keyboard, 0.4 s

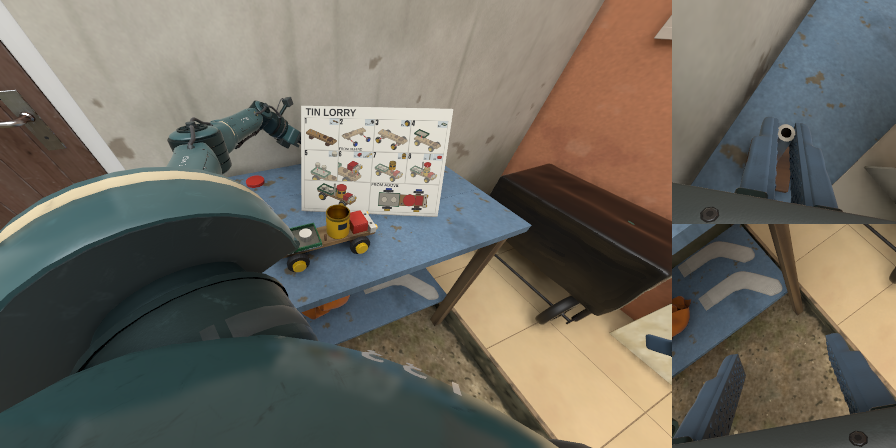R 490 340 105, 5 77 64, 100 1 -9, 62. L -101 360 789, 60 64 48, 62 0 -78, 11. Base. Head 50 44. Camera 464, 0 69 72, 100 0 0

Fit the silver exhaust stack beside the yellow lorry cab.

L> r26 x10
